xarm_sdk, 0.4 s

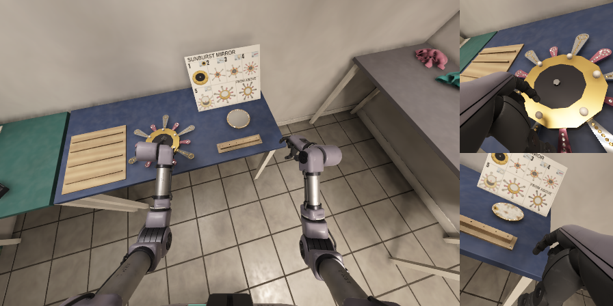R 540 -269 109, 3 22 -98, 99 12 6, 45, tips 15 8 124, 25 91 126, 5 43 74, -11 40 66, -27 38 60. L 536 357 56, 6 -19 -98, -50 -85 14, 49, tips 15 -3 124, 24 -90 126, 5 -43 74, -11 -40 66, -27 -38 60. Base. Head 0 66. Camera 220 0 786, 41 0 -91, 0 -100 0
right.set_servo_cartesian([540.2, -269.2, 108.9, 176.5, -12.2, 97.5])
right.set_gripper_position(396)
right.move_thumb(15.2, 7.6, 124.5)
right.move_index(24.5, 91.1, 126.1)
right.move_middle(5.0, 43.5, 73.8)
right.move_ring(-11.3, 40.3, 65.6)
right.move_little(-27.1, 37.9, 59.7)
left.set_servo_cartesian([536.5, 357.0, 56.4, 171.8, -8.4, -29.4])
left.set_gripper_position(431)
left.move_thumb(15.4, -2.9, 124.3)
left.move_index(24.4, -89.6, 125.9)
left.move_middle(5.0, -43.5, 74.3)
left.move_ring(-11.3, -39.9, 66.5)
left.move_little(-27.0, -37.7, 59.9)
base.move(0.0, 0.0, 0.0)
head.move(0.1, 65.9)

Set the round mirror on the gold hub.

right.set_servo_cartesian([613.0, -184.8, 84.1, 180.5, -24.3, 88.9])
right.set_gripper_position(212)
right.move_thumb(15.2, 22.3, 124.5)
right.move_index(23.2, 76.7, 125.8)
right.move_middle(5.0, 43.9, 73.5)
right.move_ring(-11.6, 40.9, 64.9)
right.move_little(-27.4, 38.0, 59.5)
left.set_servo_cartesian([599.4, 256.0, 54.6, 167.7, -19.7, -48.1])
left.set_gripper_position(221)
left.move_thumb(15.4, -20.1, 124.4)
left.move_index(22.8, -73.4, 126.0)
left.move_middle(5.0, -43.5, 73.7)
left.move_ring(-11.3, -39.9, 66.6)
left.move_little(-27.1, -37.0, 59.4)
base.move(0.1, 0.2, 0.0)
